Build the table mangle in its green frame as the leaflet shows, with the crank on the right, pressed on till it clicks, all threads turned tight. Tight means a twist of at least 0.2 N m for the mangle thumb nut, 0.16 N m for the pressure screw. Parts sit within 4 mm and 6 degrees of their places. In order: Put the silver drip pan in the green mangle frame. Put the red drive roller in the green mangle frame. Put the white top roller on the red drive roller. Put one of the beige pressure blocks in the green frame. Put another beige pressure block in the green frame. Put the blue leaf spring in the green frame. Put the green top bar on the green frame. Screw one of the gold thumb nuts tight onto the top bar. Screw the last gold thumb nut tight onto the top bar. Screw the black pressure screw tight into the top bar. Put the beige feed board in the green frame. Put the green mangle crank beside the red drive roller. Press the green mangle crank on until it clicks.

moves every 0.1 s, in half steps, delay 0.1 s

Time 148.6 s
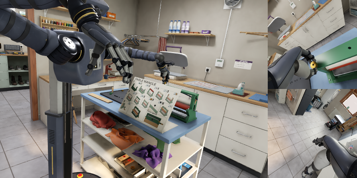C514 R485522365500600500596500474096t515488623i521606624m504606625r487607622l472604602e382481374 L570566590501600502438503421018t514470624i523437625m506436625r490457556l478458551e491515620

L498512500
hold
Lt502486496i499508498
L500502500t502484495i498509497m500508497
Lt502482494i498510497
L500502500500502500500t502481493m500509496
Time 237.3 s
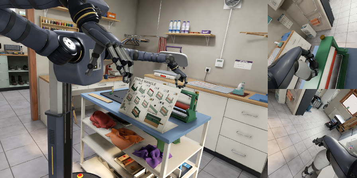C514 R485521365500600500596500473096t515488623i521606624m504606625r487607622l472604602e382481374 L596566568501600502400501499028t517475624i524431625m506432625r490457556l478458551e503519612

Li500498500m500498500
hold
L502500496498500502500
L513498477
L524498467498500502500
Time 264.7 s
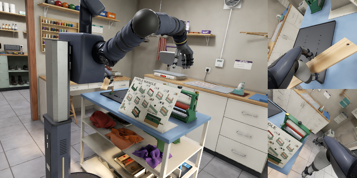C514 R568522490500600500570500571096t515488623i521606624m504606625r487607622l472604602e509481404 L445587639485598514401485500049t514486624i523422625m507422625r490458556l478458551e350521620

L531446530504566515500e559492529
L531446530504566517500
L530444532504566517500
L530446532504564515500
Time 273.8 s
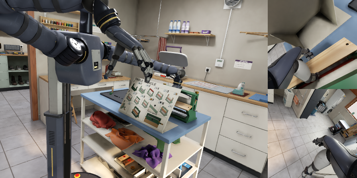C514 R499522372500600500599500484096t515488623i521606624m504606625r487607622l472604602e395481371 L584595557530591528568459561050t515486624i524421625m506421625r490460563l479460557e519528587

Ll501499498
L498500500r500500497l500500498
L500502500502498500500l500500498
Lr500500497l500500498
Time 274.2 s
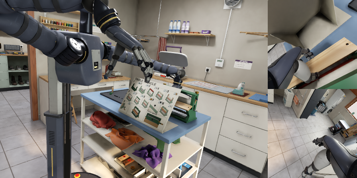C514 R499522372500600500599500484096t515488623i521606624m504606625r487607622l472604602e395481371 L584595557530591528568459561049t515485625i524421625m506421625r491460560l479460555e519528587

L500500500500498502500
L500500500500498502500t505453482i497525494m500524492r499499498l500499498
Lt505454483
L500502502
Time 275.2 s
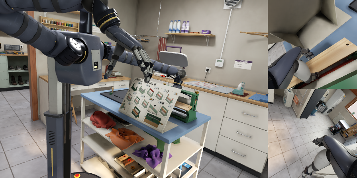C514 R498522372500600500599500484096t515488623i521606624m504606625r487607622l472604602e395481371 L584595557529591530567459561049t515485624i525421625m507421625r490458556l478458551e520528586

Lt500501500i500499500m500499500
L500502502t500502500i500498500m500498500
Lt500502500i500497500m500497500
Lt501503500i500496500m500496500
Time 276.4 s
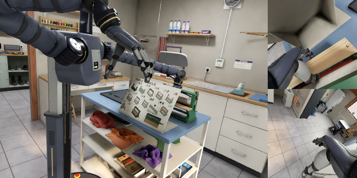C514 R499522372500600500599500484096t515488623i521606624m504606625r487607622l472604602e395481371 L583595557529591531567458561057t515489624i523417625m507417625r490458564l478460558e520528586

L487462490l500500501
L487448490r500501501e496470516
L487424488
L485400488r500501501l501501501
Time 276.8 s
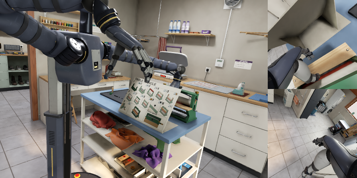C514 R499522372500600500599500484096t515488623i521606624m504606625r487607622l472604602e395481371 L581586555529591531567458561057t515489624i523417625m507417625r490459565l478460559e519525589

L489384491
L495378495
L498386498
L500402500e505450491
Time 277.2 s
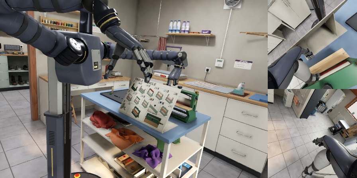C514 R499522372500600500599500484096t515488623i521606624m504606625r487607622l472604602e395481371 L579561553529591530567458561057t515489624i523417625m507417625r490460566l479461560e519515591

L502430500e503460490
L500458500e501480494
L500482500
hold
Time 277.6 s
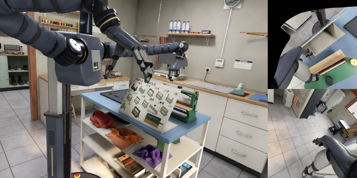C514 R499522372500600500599500484096t515488623i521606624m504606625r487607622l472604602e395482371 L579547553529591530567458561057t515489624i523417625m507417625r490460566l479461560e519507590

L500500500
hold
L500500500500498500500
L505500495498490500500
L509498489494482499500
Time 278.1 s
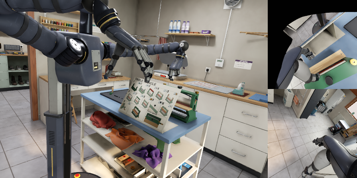C514 R499522372500600500599500484096t515488623i521606624m504606625r487607622l472604602e395482371 L579547553528591531567458562057t515489624i523417625m507417625r490460566l479461560e519507589

L517494478488464501500
L526490469482448500500
L531488461480438500500
L533488458478430499500
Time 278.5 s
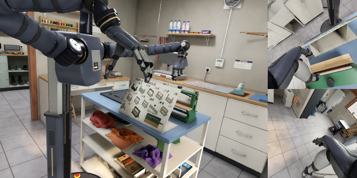C514 R499522372500600500599500484096t515488623i521606624m504606625r487607622l472604602e395482371 L583546548520593529548464580057t515489624i523417625m507417625r490460566l479461560e521508587

L535488458476428499500e500504500
L535488460474428499500e497504508
L533488460474428499500e494506513
L531490459476428499500e494504515
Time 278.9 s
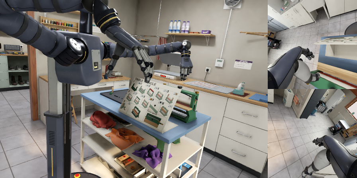C514 R499522372500600500599500484096t515488623i521606624m504606625r487607622l472604602e395482371 L590543539507598520500480598057t515489624i523417625m507417625r490460566l479461560e521509586

L531490461478434499500
L526492467480442500500
L519494476484456498500
L512494485490474499500
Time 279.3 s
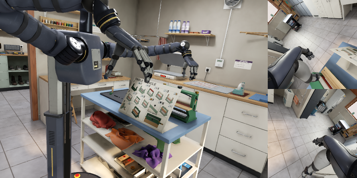C514 R499522372500600500599500484096t515488623i521606624m504606625r487607622l472604602e395481371 L596541530500600505452496588056t515489624i523417625m507417625r490460566l479461560e520510588

L505498495496488500500
hold
hold
hold
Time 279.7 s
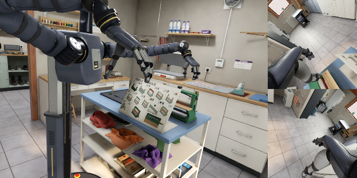C514 R499522372500600500599500484096t515488623i521606624m504606625r487607622l472604602e395481371 L597541528500600500442500581056t515489624i523417625m507417625r490460566l479461560e520510589

B500500501
B500500505
B500500510
B500500516
B500500522
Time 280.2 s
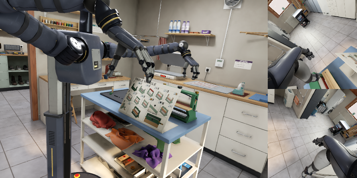C514 R500522373500600500599500485096t515488623i521606624m504606625r487607622l472604602e397481370 L597541530500600500441500580056t515489624i523417625m507417625r490460566l479461560e518510590

R502500502 L500500504 B500500528
B500500533
B500500538
R500498502 B500500542
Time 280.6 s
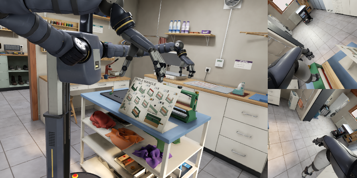C514 R510522380500600500600500493096t515488623i521606624m504606625r487607622l472604602e407481369 L594541545500600500434500575056t515489624i523417625m507417625r490460566l479461560e511510598

B500500547
R500500502 B500500552
L500500502 B500500556
B500500560
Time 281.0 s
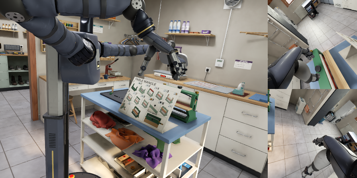C514 R526522394500600500600500507096t515488623i521606624m504606625r487607622l472604602e426481368 L585541568500600500424500565056t515489624i523417625m507417625r490460566l479461560e496510610

L498500502 B500500564
B500500568
R500498502 B500500571
B500500574
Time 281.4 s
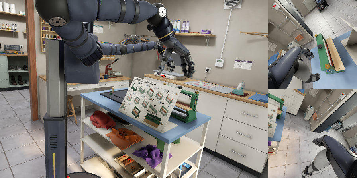C514 R544522416500600500596500526096t515488623i521606624m504606625r487607622l472604602e450481372 L569541599500600500413500550056t515489624i523417625m507417625r490460566l479461560e473510622

B500500576
L498500502 B500500579
B500500581
B500500583
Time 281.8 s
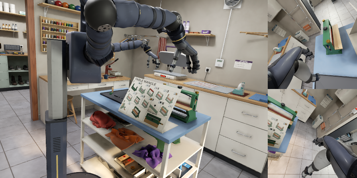C514 R559522447500600500588500548096t515488623i521606624m504606625r487607622l472604602e479481382 L541541631500600500404500529056t515489624i523417625m507417625r490460566l479461560e442510631

B500500584
L500498500500498500500 B500500585
R500500500 B500500586
B500500586
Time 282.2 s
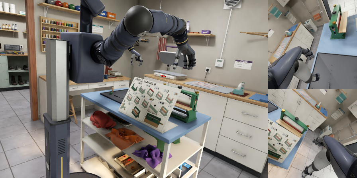C514 R568522484500600500573500568096t515488623i521606624m504606625r487607622l472604602e506481401 L504541657500600500400500503056t515489624i523417625m507417625r490460566l479461560e408510632

B500500586
B500500586
B500500585
B500500584
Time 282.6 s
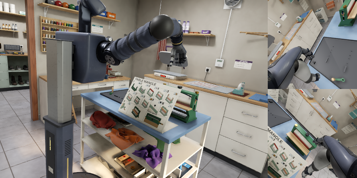C514 R566522523500600500553500585096t515488623i521606624m504606625r487607622l472604602e528481426 L460541673500600500403500477056t515489624i523417625m507417625r490460566l479461560e374510625

B500500582
B500500580
B500500578
B500500575
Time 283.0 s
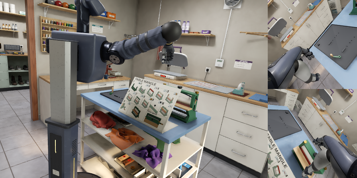C514 R555522558500600500530500595096t515488623i521606624m504606625r487607622l472604602e543481455 L415541678500600500412500453056t515489624i523417625m507417625r490460566l479461560e344510609

B500500572
B500500569
R500500498 B500500566
B500500562
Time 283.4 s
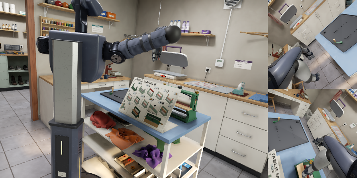C514 R539522587500600500508500600096t515488623i521606624m504606625r487607622l472604602e549481483 L375541672500600500424500435056t515489624i523417625m507417625r490460566l479461560e321510590

B500500558
L502500500 B500500553
B500500548
R502500498 B500500544
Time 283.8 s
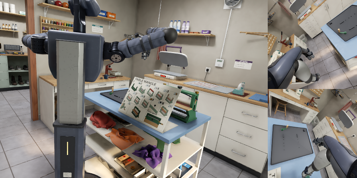C514 R521522606500600500490500600096t515488623i521606624m504606625r487607622l472604602e549481507 L345541661500600500437500422056t515489624i523417625m507417625r490460566l479461560e306510571

B500500540
B500500534
L502500500500502500500 B500500529
B500500524
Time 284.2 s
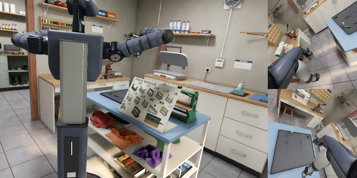C514 R507522618500600500478500598096t515488623i521606624m504606625r487607622l472604602e547481522 L326541651500600500447500415056t515489624i523417625m507417625r490460566l479461560e298510556

B500500518
R502500498 L504498500 B500500512
B500500507
B499500505
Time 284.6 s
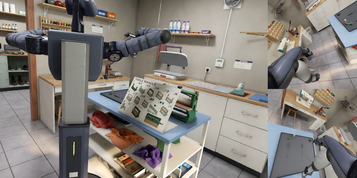C514 R500522622500600500473500596096t515488623i521606624m504606625r487607622l472604602e546481529 L317541646500600500451500413056t515489624i523417625m507417625r490460566l479461560e295510549

B494500510
B487500521
L497498494 B479499534
L495496489 B472499546
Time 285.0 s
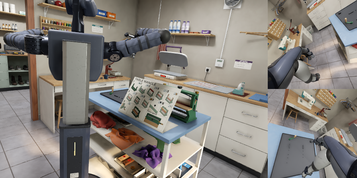C514 R497522623500600500469500595096t515488623i521606624m504606625r487607622l472604602e545481531 L314541640500600499454499411056t515489624i523417625m507417625r490460566l479461560e295510543

R497494492 B466498556
R498496496 B462498564
R500500500 L500498496 B458497570
B455497573
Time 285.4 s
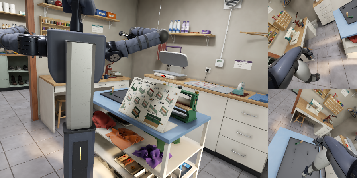C514 R480522620500600500454500589096t515488623i521606624m504606625r487607622l472604602e543481538 L296541606500600500470500405056t515489624i523417625m507417625r490460566l479461560e294510508

L500498498 B454497575
B455497575
B456497573
B459497568
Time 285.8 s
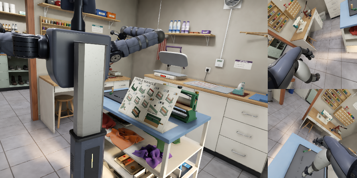C514 R458522612500600500435500576096t515488623i521606624m504606625r487607622l472604602e538481547 L282540557500600500492500400056t515489624i523417625m507417625r490460566l479461560e302510460

B463498560
L502502504 B469498550
L501502506 B475499540
R500502504 B482499529
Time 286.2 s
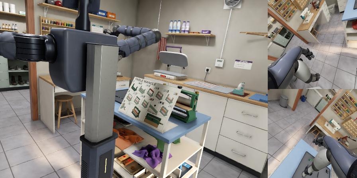C514 R442522602500600500422500563096t515488623i521606624m504606625r487607622l472604602e533481553 L280540515500600500511500401056t515489624i523417625m507417625r490460566l479461560e317510424

R500502504 L499502506 B489499517
R502502504 L499502508
hold
hold
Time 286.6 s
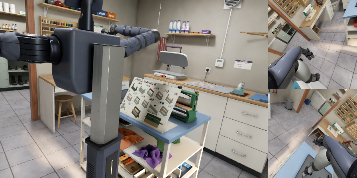C514 R438522598500600500419500558096t515488623i521606624m504606625r487607622l472604602e532481554 L281540502500600500516500401056t515489624i523417625m507417625r490460566l479461560e323510413

hold
hold
hold
hold
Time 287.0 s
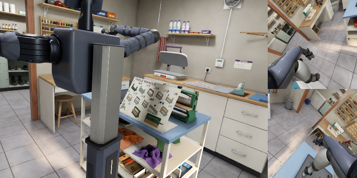C514 R438522599500600500419500558096t515488623i521606624m504606625r487607622l472604602e532481554 L281541503500600500516500401056t515489624i523417625m507417625r490460566l479461560e323510414

hold
B500500500
hold
Ri501500500m501500500r500484501l500495502
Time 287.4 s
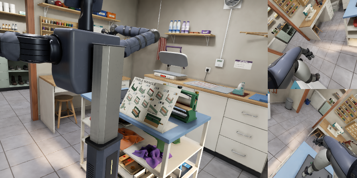C514 R438522599500600500419500558096t515488623i521606624m504606625r487607622l472604602e532481554 L281541503500600500516500401056t515489624i523417625m507417625r490460566l479461560e323510414

Ri502500500r500456492l502471507
Ri502500500m502500500r502439465l506443491
Rr503454448l507443463
Rl504469455
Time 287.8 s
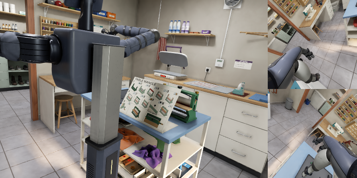C514 R438522598500600500419500558096t515488623i523605624m505606625r488559610l474570608e532481554 L281541503500600500516500401056t515489624i523417625m507417625r490460566l479461560e323510414

Rl501493469
Rl500500490
Rr500501496l501500495
R502502504r500501496
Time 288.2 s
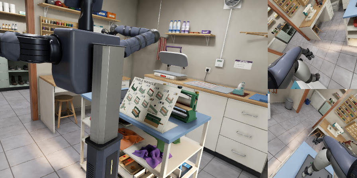C514 R438522598500600500419500558096t515488623i523606624m506606625r490539570l479538562e532481554 L281541503500600500516500401056t515489624i523417625m507417625r490460566l479461560e323510414

R504508519502504500500l500500498e499508506
R509516539502510500500l500501500e501518512
R517530560502514500500e498530520
R525544581504518498500e497540526
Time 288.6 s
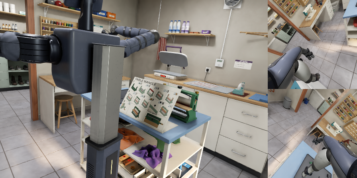C514 R439524603500600501421499561096t515488623i523606624m506606625r490540566l479539560e532483555 L281541502500600500516500401056t515489624i523417625m507417625r490460566l479461560e323510414

R531560596506522497500e492546531
R536578605509526491500e488554537
R537594609512526487500e479560542
R537608611512526481500e473566545
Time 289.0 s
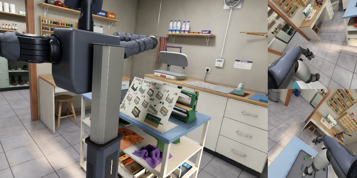C514 R446536623503600504431499573096t515488623i523606624m506606625r490540566l479539560e530493562 L281541503500600500516500401056t515489624i523417625m507417625r490460566l479461560e323510414

R538618607515524476500e464566546
R535620599517520472500e458562545
R530618588520514466500e450558544
R523606579523510462500
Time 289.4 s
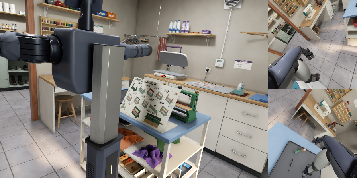C514 R454561646521597512445502584096t515488623i523606624m506606625r490540566l479539560e522507572 L281541503500600500516500401056t515489624i523417625m507417625r490460566l479461560e323510414

R516592572527504461500
R506572565529500461500e440544533
R497554556529496461500e438526531
R488532551530492465500e441520525
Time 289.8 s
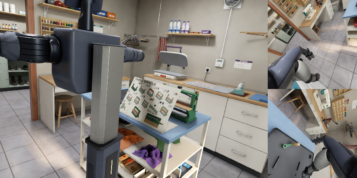C514 R459581663547584526449502586096t515488623i523606624m506606625r490540566l479539560e509518580 L281541503500600500516500401056t515489624i523417625m507417625r490460566l479461560e323510413

R485516545528490469500e450522518
R484510534523490473500e458514513
R485502526518490480500e464508512
R488496519514492488500
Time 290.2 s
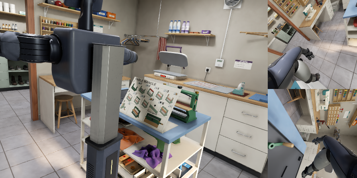C514 R456585673563564544444498583096t515488623i523606624m506606625r490540566l479539560e498522585 L281541503500600500516500401056t515489624i523417625m507417625r490460566l479461560e323510414

R495498509507496493500
hold
hold
R502516498t500502501i500496501m500498500
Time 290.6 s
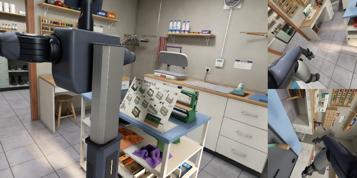C514 R455584676565557550441497580096t515488623i523606624m506606625r490540566l479539560e495523586 L281541503500600500516500401056t515489624i523417625m507417625r490460566l479461560e323510413

R500534500t500510501i500486501m500489500
R498560502t500511501i500486501m500488500
R498576504t500513501i501489500m500488500
R498568502t500512500i501489500m500488500
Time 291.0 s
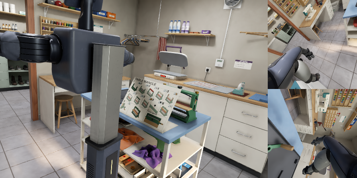C514 R455591676565557550441497580083t515497624i523593626m506597625r490540566l479539560e492526586 L281541503500600500516500401056t515489624i523417625m507417625r490460566l479461560e323510413

R498544500t500512500i500489500m500488500
R500520500t500511500i500489500m500488500
Rt500511500i500488500m500488500
Rt500510500i500495500m500488500
